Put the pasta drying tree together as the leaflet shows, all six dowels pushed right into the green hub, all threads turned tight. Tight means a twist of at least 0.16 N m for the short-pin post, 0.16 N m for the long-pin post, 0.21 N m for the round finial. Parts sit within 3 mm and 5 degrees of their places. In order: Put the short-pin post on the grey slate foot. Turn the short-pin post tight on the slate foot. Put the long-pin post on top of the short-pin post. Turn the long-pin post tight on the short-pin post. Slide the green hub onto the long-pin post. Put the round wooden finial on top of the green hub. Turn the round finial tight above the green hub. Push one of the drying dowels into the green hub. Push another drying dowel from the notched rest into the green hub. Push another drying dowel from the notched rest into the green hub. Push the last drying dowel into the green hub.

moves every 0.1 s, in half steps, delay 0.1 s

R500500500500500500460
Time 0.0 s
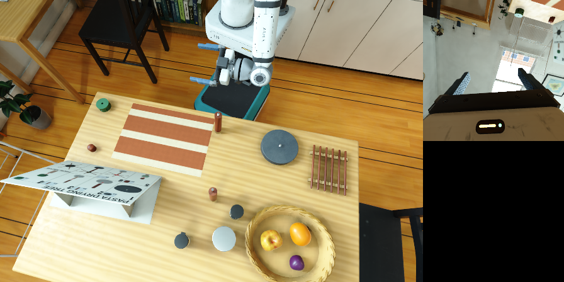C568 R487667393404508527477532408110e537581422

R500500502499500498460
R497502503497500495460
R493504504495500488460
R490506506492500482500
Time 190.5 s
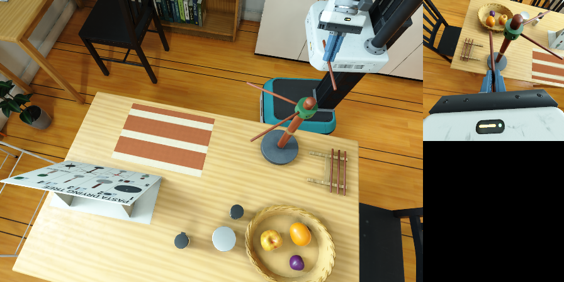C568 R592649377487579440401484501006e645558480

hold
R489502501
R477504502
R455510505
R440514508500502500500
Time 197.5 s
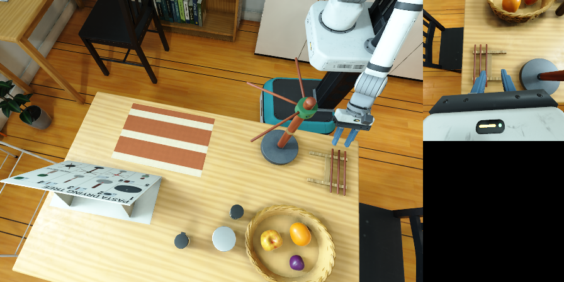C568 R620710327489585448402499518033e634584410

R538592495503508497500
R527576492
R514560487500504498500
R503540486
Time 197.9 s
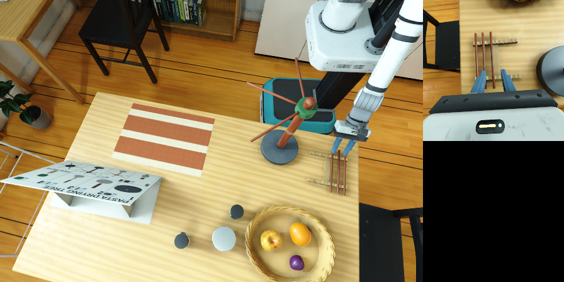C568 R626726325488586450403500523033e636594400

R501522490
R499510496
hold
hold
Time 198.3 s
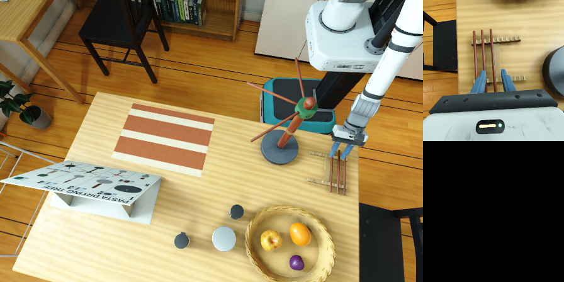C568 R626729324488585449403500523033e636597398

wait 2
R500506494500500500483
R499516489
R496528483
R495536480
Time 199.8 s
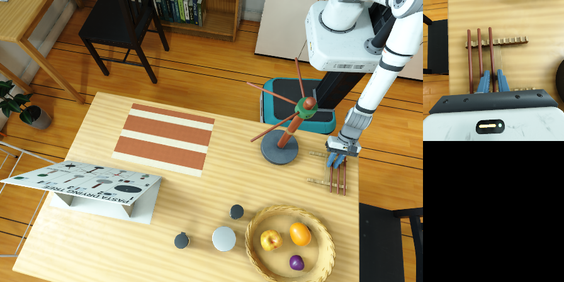C568 R624740318488585449403500523016e635608390

hold
hold
hold
hold
hold
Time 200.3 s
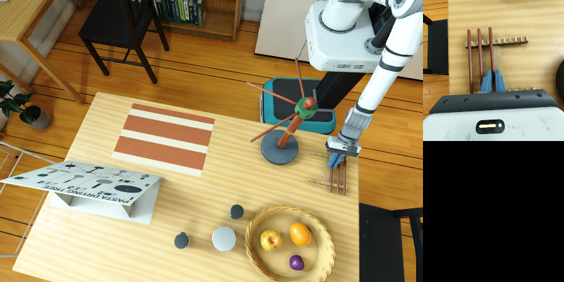C568 R624740318488585449403500523006e635608390

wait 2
R500490500
R498476500
R499454498
R499436496500498500500
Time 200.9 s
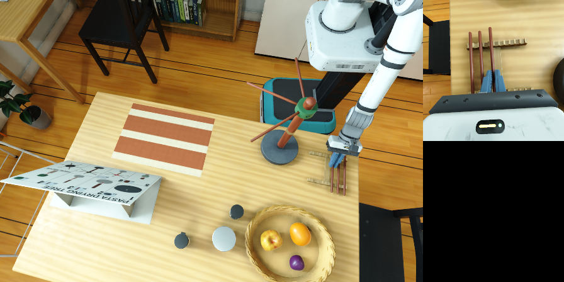C568 R624736317488585449403500523006e635604392

R496416484498492500500
R491402477499486498500
R486392474497484497500
R485388478496484499500
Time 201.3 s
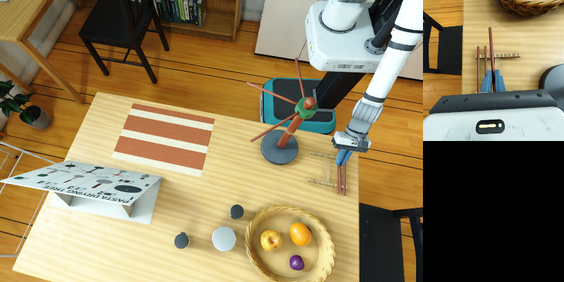C568 R622717314493585447401502516006e633594401

R482388483497484503500
R478388490499484504500
R468390498499486506500
R462392505499488506500
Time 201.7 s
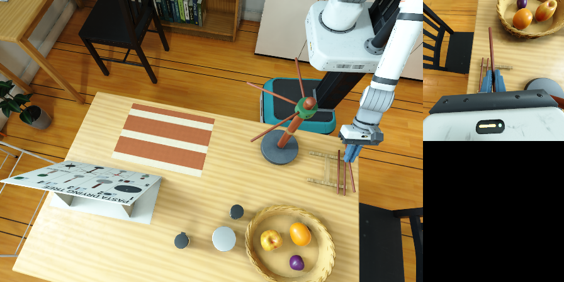C568 R618695311497584445400499505006e631583411

R454396511500490506500
R449400516500492508500
R440406524502494509500
R437410529502498509500
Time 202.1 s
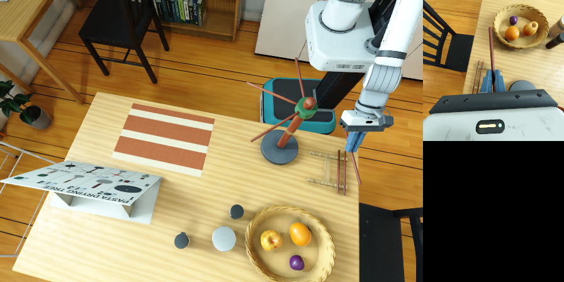C568 R608675315496584445400494499006e629575423

R432414534502500509500
R431420538502502509500
R432430541502502509500
R439440538504504509500
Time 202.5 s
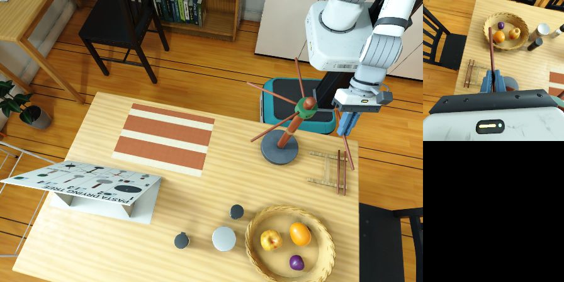C568 R594659322491584446401488499006e628570433

R450454533
R460464527503504505500
R472476520501502504500
R483484512
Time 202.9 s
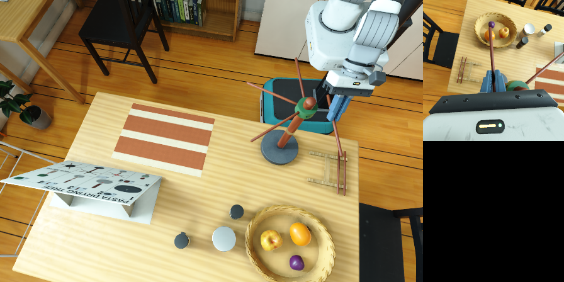C568 R586651328486584448401484501006e627567438

hold
hold
hold
hold
hold
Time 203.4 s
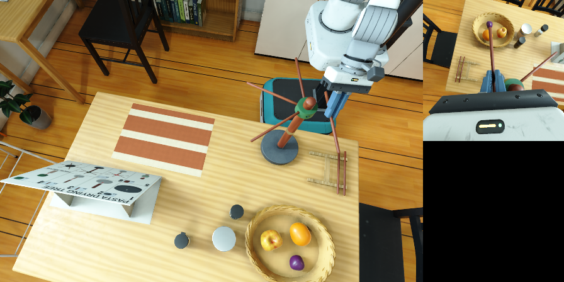C568 R585650329486584448401484501006e627567439

R498500491
R493500480
R487502460
R482506442
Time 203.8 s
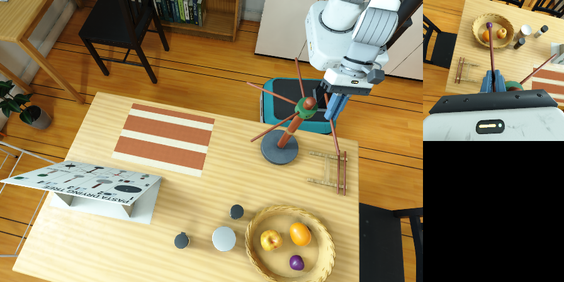C568 R584650325486584448401484501006e626569436

R477510428
R472514423
R467522436
R462530455
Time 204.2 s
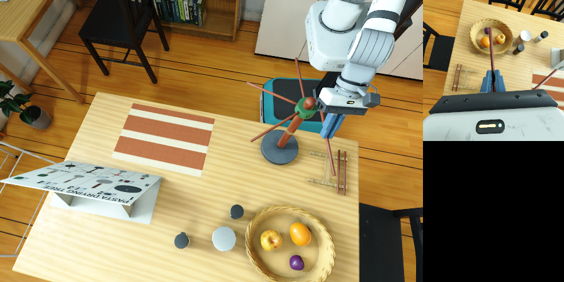C568 R578653311486585448401484501006e621577423

R463530484
R469524509
R482512520
R495504519
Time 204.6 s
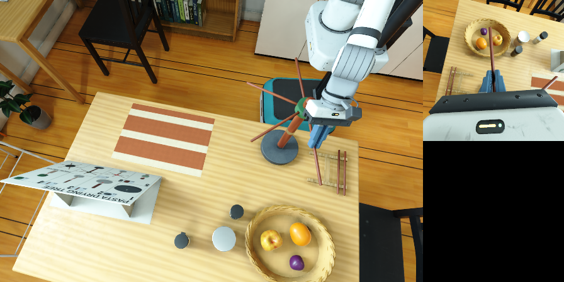C568 R572658310486584448401484501006e617579421

R499500510
hold
hold
hold
hold
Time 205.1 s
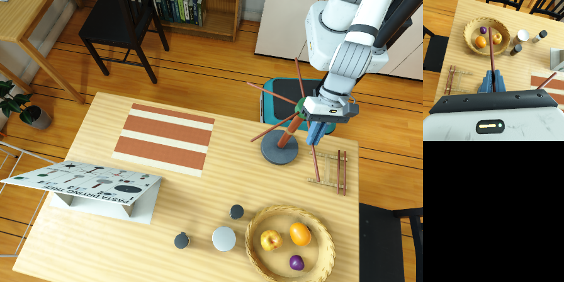C568 R572658311486584448401484501006e617579422

R501500502
R501500504
R500500508
R500500508
R500498508
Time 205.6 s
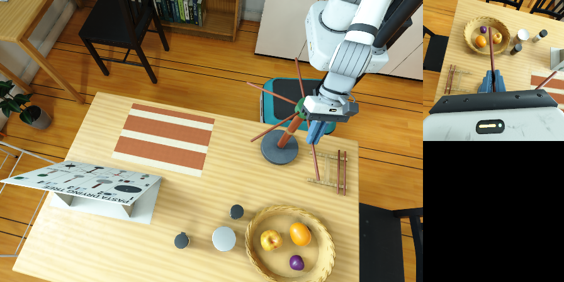C568 R572658313486584448401484501006e618578423

R500498508
R499498510
R501500513
R501500513
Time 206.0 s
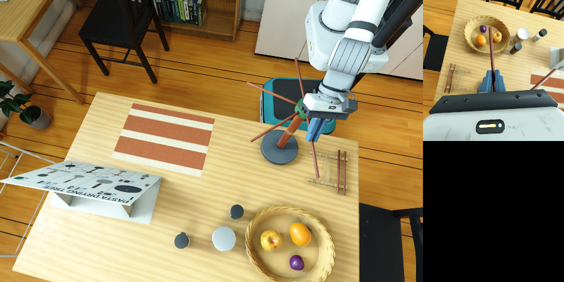C568 R572658315486584448401484501006e618577424

R501500511
R500500508
R500500508
R500500506
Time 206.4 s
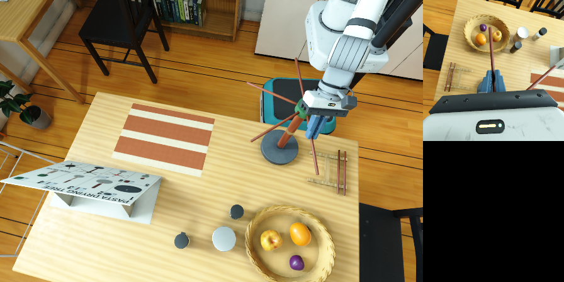C568 R572658317486584448401484501006e618576426

R500498506
R501498504
R500500506
hold
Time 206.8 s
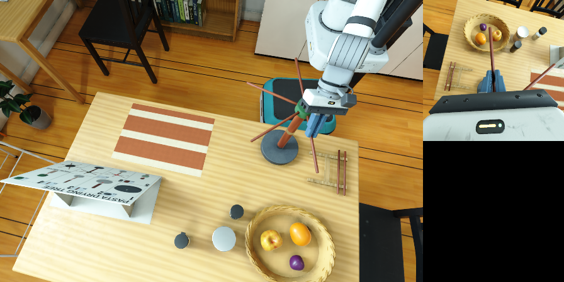C568 R572658318486584448401484501006e618575426

R499500506
R500500500
hold
hold
hold
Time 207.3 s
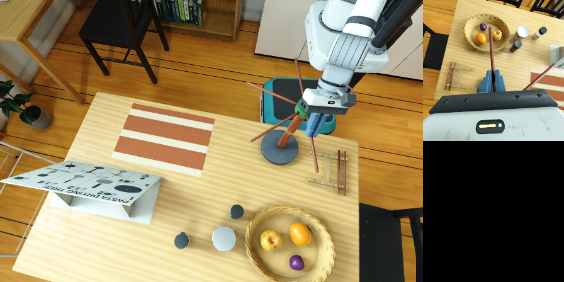C568 R572658318486584448401484501006e618575426

hold
hold
R500498502500500500515
hold
hold
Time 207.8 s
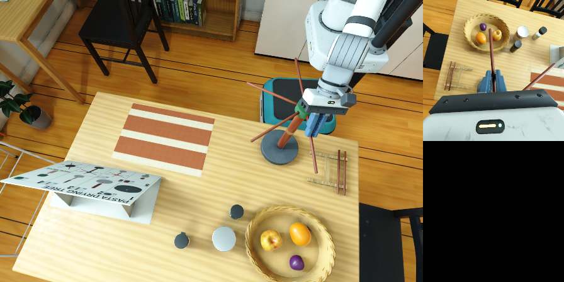C568 R572658318486584448401484501018e618575427

hold
hold
hold
R500492500
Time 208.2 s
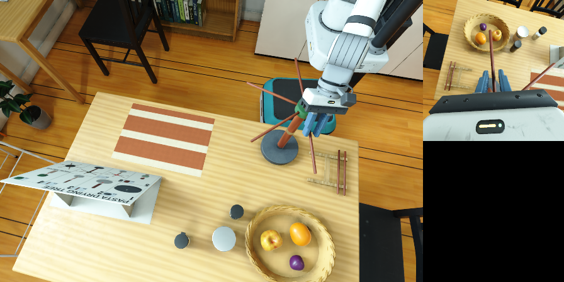C568 R572658318486584448401484501021e618575427

R500478498
R502456499
R510446494498502500512
R537474483495502497500
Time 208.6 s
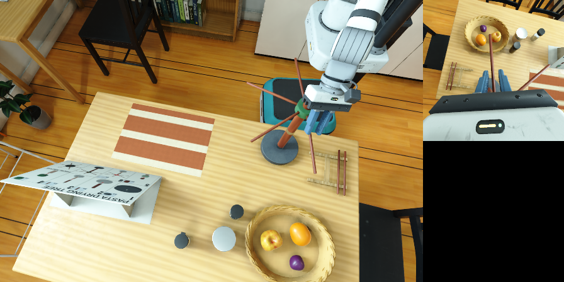C568 R573651317486584448401484501021e620574428

R566520469491504494500
R581560465490506491500
R580574469490506491500
R577582480492506492500
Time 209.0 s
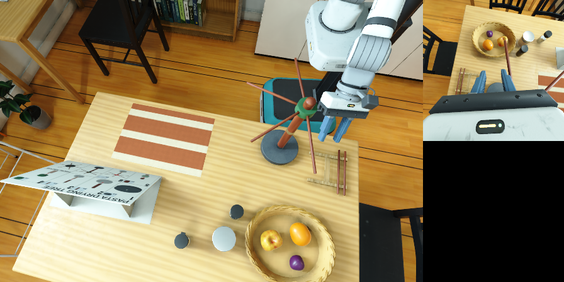C568 R587659311488581443401489506033e624575425

R574586486494504492500
R572590491494504492500
R569592497496506493500
R567594505498506493500
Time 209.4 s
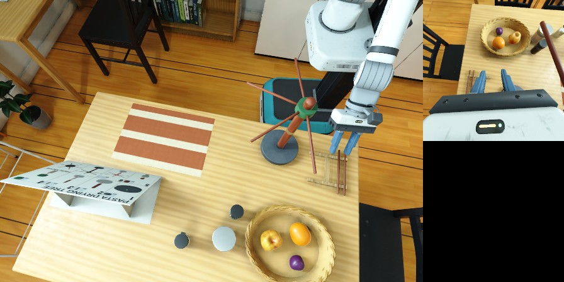C568 R601677309490579440401495510033e627578419

R566592508500506494500
R564592516500508494500
R564592522499508496500
R563592528499506496500
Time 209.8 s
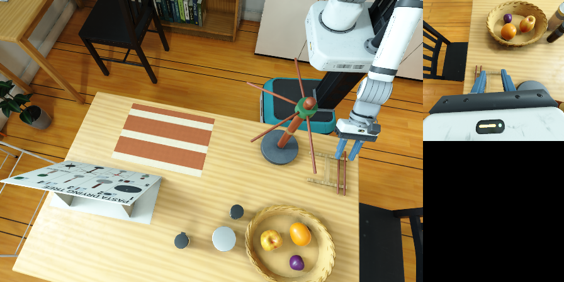C568 R614696312490579440401499515033e631583412

R562592534501506496500
R560590540500508498500
R557586545500508498500
R548578545500506500500
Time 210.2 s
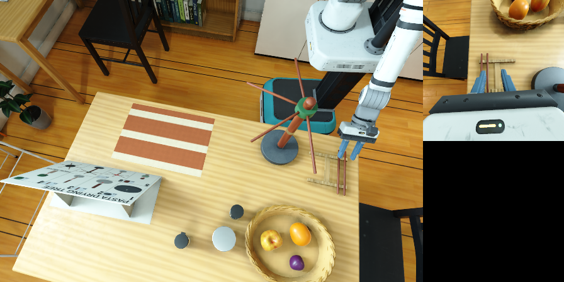C568 R626714319488580441402500520033e637589404

R539570541500506500500
R527562523
R515554506
R504538493
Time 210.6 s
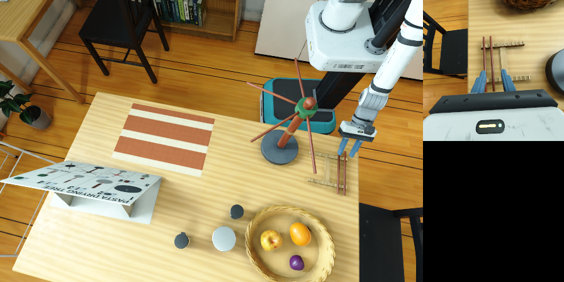C568 R632727324487579441403500522033e641596398

R498522491
hold
R499502498
hold
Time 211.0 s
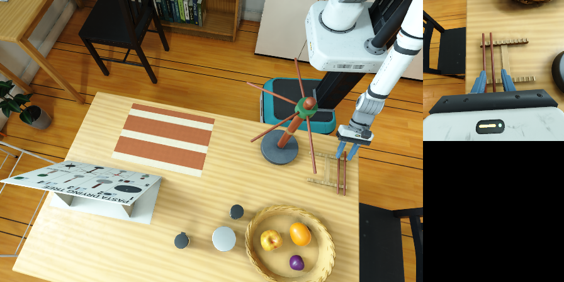C568 R632730323487580441403500522033e641598396

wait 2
R499506496500502500483
R499516487
R499528479
R496532474
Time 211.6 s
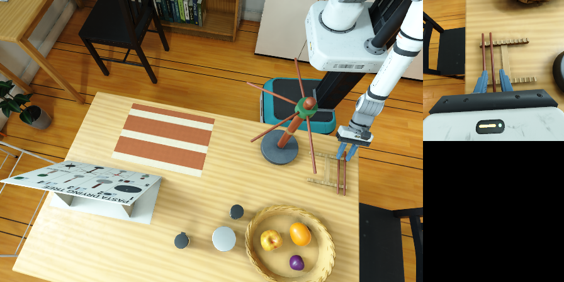C568 R632732321486580441403500523017e641601394

R496534474
R494530476
R496524483
R497516489
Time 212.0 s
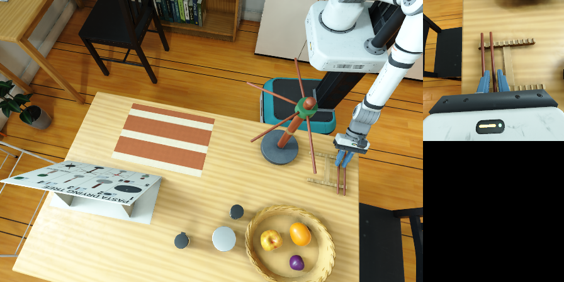C568 R631738316486580441403500523016e640608390

R500508494
hold
hold
hold
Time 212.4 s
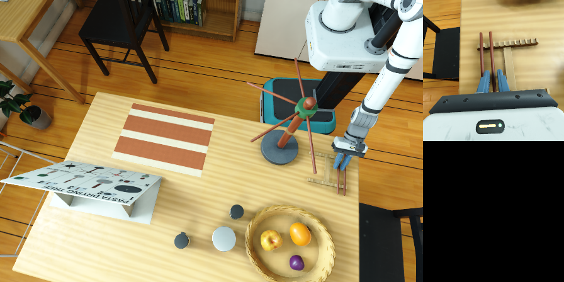C568 R631740315486580441403500523016e640609389

R500500500500500500483
hold
hold
hold
hold
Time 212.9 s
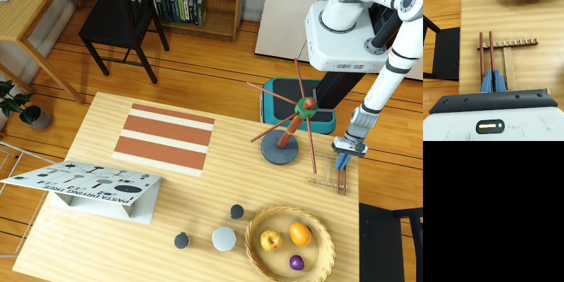C568 R631740315486580441403500523006e640609389

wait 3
R500488500
R500476500
R502452500
R504432499499502496500
R511408499495506486500
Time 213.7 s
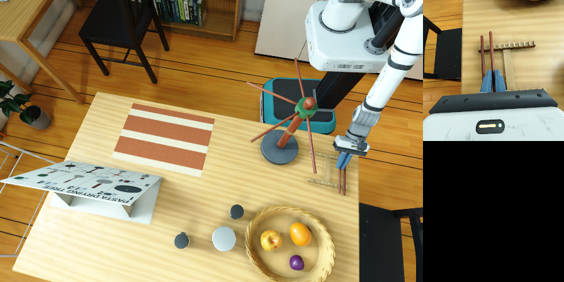C568 R631734315486579441403500523006e640603393

R515394500491510479500
R517386506490514475500
R518384511492516475500
R515386520496516474500
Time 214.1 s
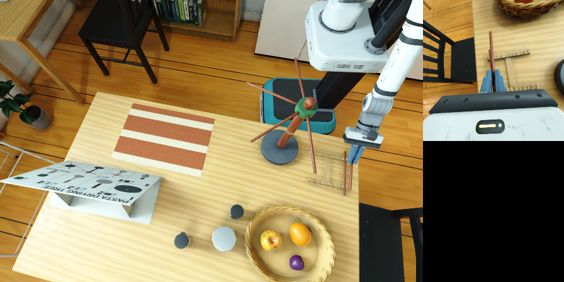C568 R634713316493577437406516530006e640588406

R513394524502516478500
R505422522504512484500
R500454515504508493500
R498476510503506497500
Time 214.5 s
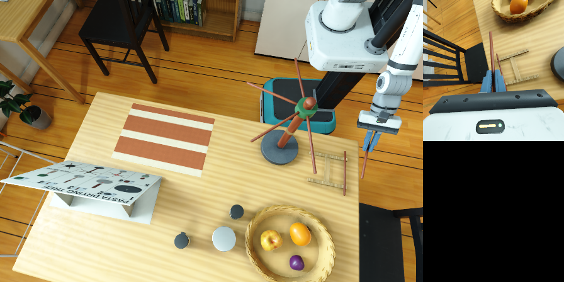C568 R636694320497578438412528539006e640577418

R498478508501506496500
R500476508503504497500
R500476508503504497500
R496476507502506499500
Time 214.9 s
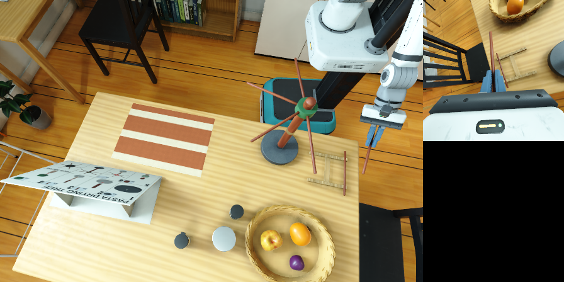C568 R636690322497579439414529542006e640575421

R495476511502508499500
R495472511504508499500
R486450523506516500500
R472422538508526500500
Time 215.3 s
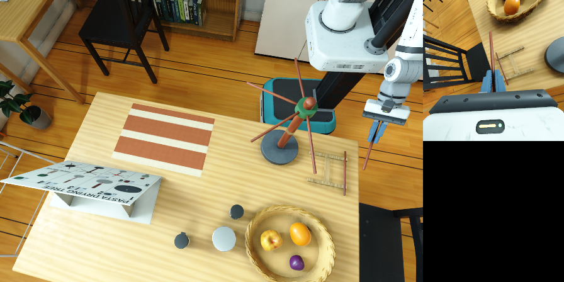C568 R635684324496581441417530547006e640571427

R459402549509534504500
R450400551508538508500
R445406546505538512500
R443408545501538513500
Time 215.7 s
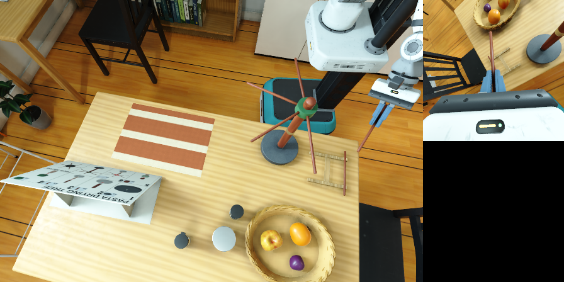C568 R627666333481583448429525566006e641564443

R446416542499536512500
R451424537497534512500
R462440530498528510500
R469452525498522510500
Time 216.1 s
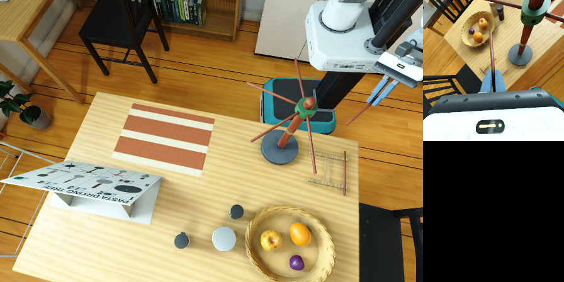C568 R616650342463580454445521581006e642561453

R479468517496514507500
R487480509497508503500
R495490505500504502500
hold
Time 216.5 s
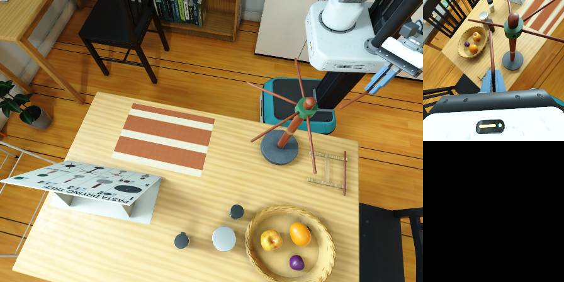C568 R612644345456578456452520585006e642560456

hold
hold
hold
R496504507
R492512516
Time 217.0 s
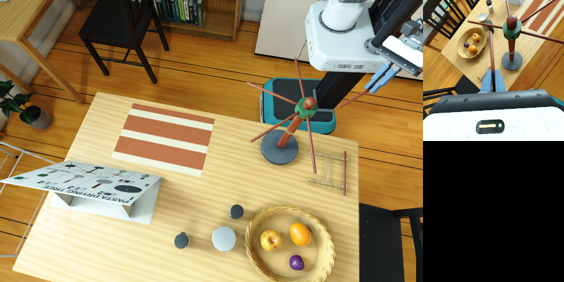C568 R612644345455578456452520585006e642560456

R485522535
R481534549
R479544552
R479550544
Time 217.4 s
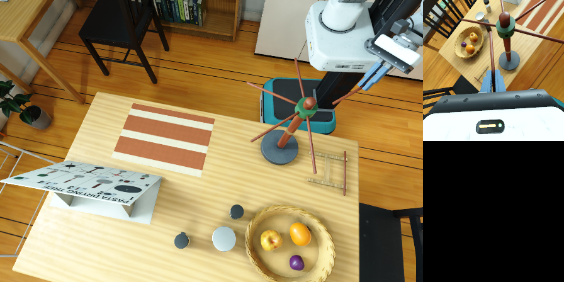C568 R610649352455578456452520585006e642560460

R479548528
R478538515
R481522503
R482510498
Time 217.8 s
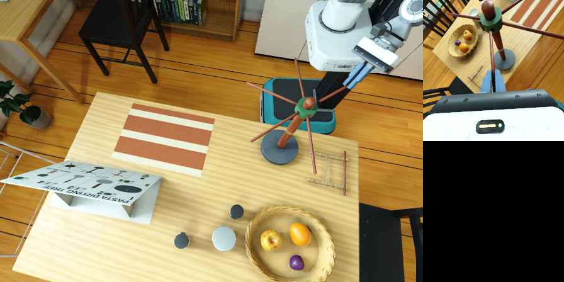C568 R605657357455578456452520585006e641560459

hold
R497500497
hold
hold
hold
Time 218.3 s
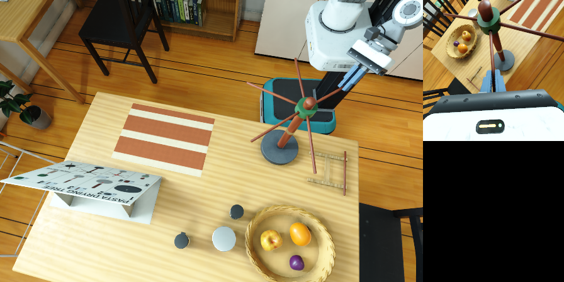C568 R603658357455578456452520585006e640560458

R498498500
R496498499
R494500499
R493500496
R491500496
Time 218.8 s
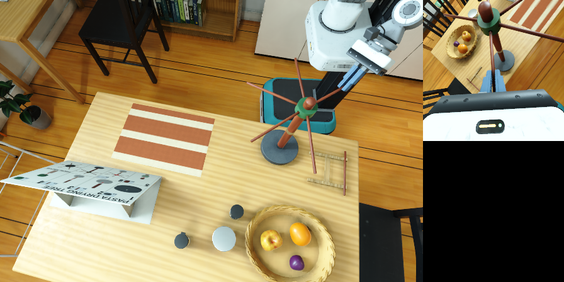C568 R603658356455578456452520585006e640560458

R491500496
R502500500
R505498503
R505498503
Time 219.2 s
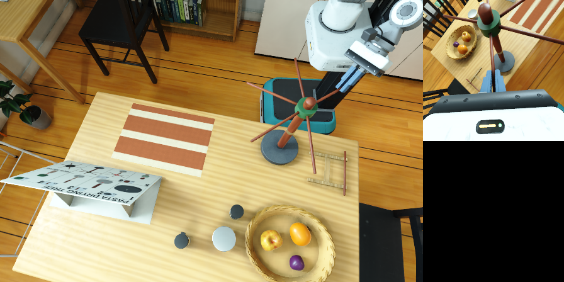C568 R602658356455578456452520585006e640560458

hold
hold
hold
hold
R498500500
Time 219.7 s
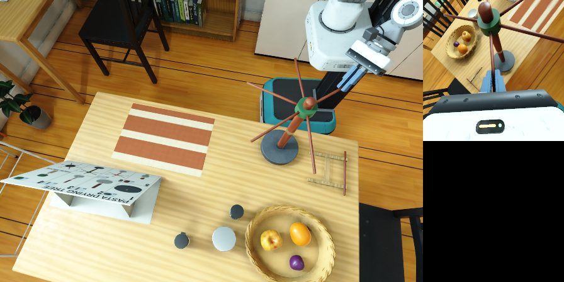C568 R602658356455578457452520585006e640560458

R496500499
R495498497
R495498497
R495498497
hold
